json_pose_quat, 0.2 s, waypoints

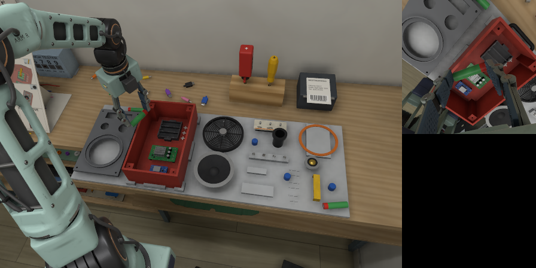R 464 89 179, -1 0 -100, 83 -56 -1, 64. Base. Camera -47 -259 862, 55 17 -82, 17 -98 -9
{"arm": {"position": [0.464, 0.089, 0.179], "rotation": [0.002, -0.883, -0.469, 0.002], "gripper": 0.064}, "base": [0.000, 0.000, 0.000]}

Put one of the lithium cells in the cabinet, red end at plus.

{"arm": {"position": [0.486, 0.069, 0.165], "rotation": [0.001, -0.940, -0.342, 0.001], "gripper": 0.058}}
